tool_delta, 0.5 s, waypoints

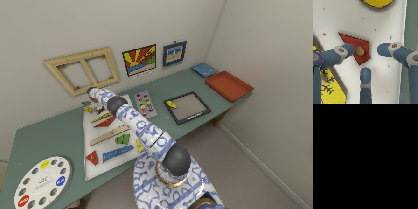R -492 741 570, -30 93 21, 17 -17 97, 40, tips 0 -28 147, 24 14 146, -24 14 146. Base. Head -29 51. Camera 800, 0 78 63, 100 0 0

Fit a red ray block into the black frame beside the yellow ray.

R497496511500501500491t500505500i496498500m504498500 B500500500
